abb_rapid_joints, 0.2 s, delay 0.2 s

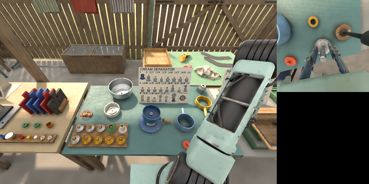R joints 35 50 -24 114 46 26 -92, 282 -353 26, 0 1 -100, -3 -100 -1, 44. Torso joints 423. Base. Camera 0 135 767, 69 0 -73, 0 -100 0
MoveAbsJ [34.7,50.3,-23.8,113.6,45.9,26.1,-91.5], vmax, fine, tool0;
g_MoveTo 44.4;
Set_torso [422.5];
Set_base [0.0,0.0,0.0];

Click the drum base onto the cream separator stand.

MoveAbsJ [34.7,50.2,-23.7,113.7,45.8,26.0,-91.4], vmax, fine, tool0;
g_MoveTo 4.4;
Set_torso [421.6];
